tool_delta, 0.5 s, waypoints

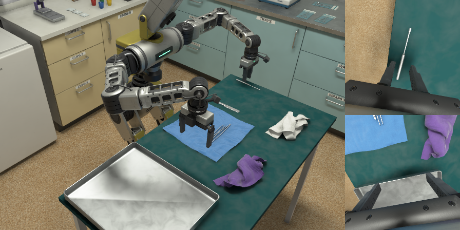R 90 821 925, 0 100 0, 76 0 -65, 110. L 404 959 1554, 0 100 0, -67 0 -74, 35. Base. Camera 1003, 0 62 79, 100 -1 0

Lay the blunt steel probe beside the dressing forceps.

L500498518500500500500 B500500500
